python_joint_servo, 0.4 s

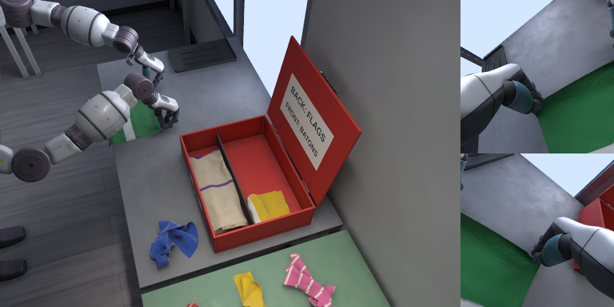R joints 87 13 -40 60 30 -81 25, 963 -113 35, -21 0 -98, 98 -1 -21, 0, tips 21 51 154, 30 66 156, 6 62 155. L joints 112 24 -96 59 73 -59 40, 965 131 37, -21 1 -98, -98 2 21, 0, tips 20 -51 154, 30 -63 155, 6 -62 156. Torso joints 407. Base. Camera 844 -1278 1254, 21 59 -78, 94 -33 0
right.servo_j([1.526, 0.235, -0.693, 1.041, 0.525, -1.408, 0.444])
right.gripper.move(0.000)
right.move_thumb(0.021, 0.051, 0.154)
right.move_index(0.030, 0.066, 0.156)
right.move_middle(0.006, 0.062, 0.155)
left.servo_j([1.959, 0.417, -1.681, 1.025, 1.271, -1.030, 0.701])
left.gripper.move(0.000)
left.move_thumb(0.020, -0.051, 0.154)
left.move_index(0.030, -0.063, 0.155)
left.move_middle(0.006, -0.062, 0.156)
torso.move(0.407)
base.move(0.000, 0.000, 0.000)

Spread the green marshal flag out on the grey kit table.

right.servo_j([1.605, 0.169, -0.688, 0.828, 0.558, -1.389, 0.368])
right.move_thumb(0.023, 0.071, 0.148)
right.move_index(0.029, 0.052, 0.151)
right.move_middle(0.006, 0.055, 0.152)
left.servo_j([1.942, 0.322, -1.647, 0.817, 1.360, -1.081, 0.547])
left.move_thumb(0.023, -0.069, 0.148)
left.move_index(0.029, -0.050, 0.150)
left.move_middle(0.007, -0.055, 0.152)
